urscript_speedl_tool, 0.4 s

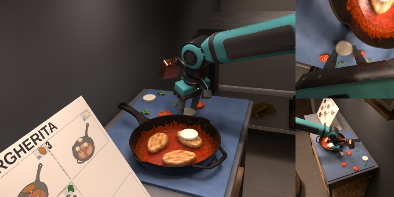R 95 468 845, -15 96 24, -85 0 -53, 46. Camera 518, -4 44 90, 100 8 0

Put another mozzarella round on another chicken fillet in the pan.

speedl(in_tool([0.104, 0.142, -0.109, -0.12, 0.00, -0.42]), a=5)
rq_move(154)
